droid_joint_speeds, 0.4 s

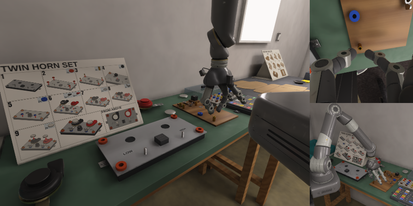R joints -55 37 -50 127 32 40 37, 477 58 69, 2 -8 -100, 28 -96 9, 17, tips 0 -23 176, 30 120 161, 0 18 178, -30 125 157. Torso joints 760. Camera -110 383 327, 93 -10 -36, -11 -99 0

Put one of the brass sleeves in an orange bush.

[0.06, 0.04, 0.07, 0.00, 0.08, -0.06, -0.03, 0.89, 0.000, 0.000, 0.000, 0.000, 0.003, -0.001, 0.000, 0.011, 0.004, 0.000, 0.006, -0.005, 0.000]
